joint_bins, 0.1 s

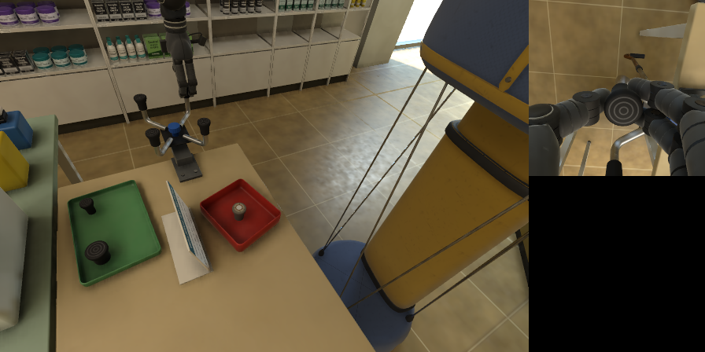R joints 94 62 -119 101 -65 -3 26, 692 -505 1012, 0 0 -100, -20 98 0, 13, tips 0 -16 177, 15 20 178, -15 19 177. Torso joints 946. Base. Camera 702 333 1457, -25 -65 -72, -96 28 8

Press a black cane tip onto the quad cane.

127 128 128 127 129 128 128 0 128 128 128 128 127 128 128 128 128 128 128 128 128
